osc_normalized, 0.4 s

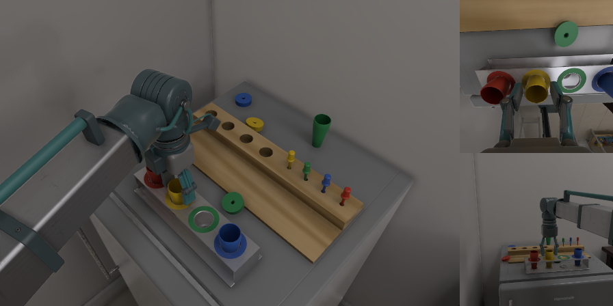R 736 203 89, -1 0 -100, 0 -100 0, 51. Camera 516 -172 652, 47 49 -74, 71 -70 -1

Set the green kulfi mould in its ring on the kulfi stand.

[0.003, 0.001, 0.081, 0.000, 0.000, 0.000, -0.07]
